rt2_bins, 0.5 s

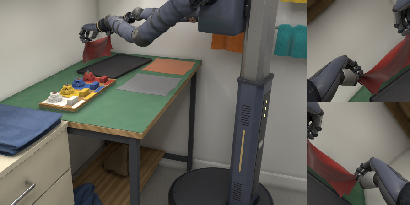R 820 -135 167, 46 5 -89, 86 21 46, 0, tips 17 49 121, 23 59 126, 3 52 123, -12 52 122, -28 54 109. L 797 75 166, 47 5 -88, -88 3 -47, 0, tips 16 -49 121, 23 -57 126, 3 -54 124, -12 -50 122, -27 -52 109. Base. Camera -579 1457 596, 52 -76 -38, -83 -56 0

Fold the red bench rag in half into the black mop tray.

0 128 128 128 128 128 128 255 128 128 128 128 128 128 128 128 128 128 128 128 128 128 128 128 128 128 128 128 128 255 128 128 128 128 128 128 128 128 128 128 128 128 128 128 128 128 128 128
